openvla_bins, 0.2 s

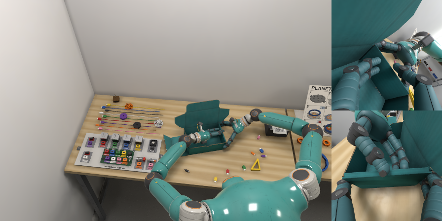R 323 148 1657, -76 52 38, -16 -72 67, 126, tips 0 -80 142, 12 82 141, -12 78 144. L 311 120 1640, 88 -20 43, 42 -6 -90, 27, tips 0 22 145, 12 -21 147, -12 -24 146. Base. Camera 1406, -3 -65 -76

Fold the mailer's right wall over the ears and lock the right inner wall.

128 128 128 128 128 128 255 128 128 128 128 128 128 128 128 128 128 128 128 128 128 128 25 128 119 125 128 134 126 128 136 126 128 128 128
